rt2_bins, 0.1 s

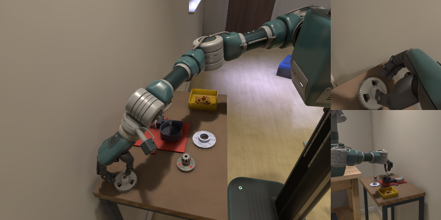R 594 324 53, -1 0 -100, 86 50 -1, 28, tips 14 25 124, 24 68 125, 7 68 125, -10 40 66, -22 39 59. Base. Camera 371 603 521, 21 -76 -61, -97 -22 -6

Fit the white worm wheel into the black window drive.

0 126 127 130 129 127 128 178 128 128 128 128 128 128 128 128 128 128 128 128 128 128 128 127 127 128
